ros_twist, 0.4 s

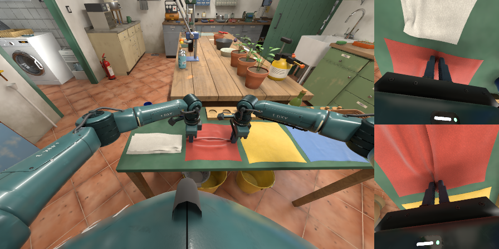R 491 -226 813, 0 -1 -100, 100 -2 0, 11. L 497 -19 813, 0 0 -100, 100 -3 0, 11. Base. Head 0 45. Camera 109 0 1298, 71 0 -71, 0 -100 0

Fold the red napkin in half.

right_twist: {linear: {x: 0.000, y: 0.000, z: 0.000}, angular: {x: 0.00, y: 0.00, z: 0.00}}
right_gripper: {position: 0.006}
left_twist: {linear: {x: -0.001, y: 0.001, z: -0.002}, angular: {x: 0.00, y: -0.01, z: 0.00}}
left_gripper: {position: 0.005}
cmd_vel: {linear: {x: 0.000, y: 0.000}, angular: {z: 0.000}}
head: {pan: 0.00, tilt: 0.00}
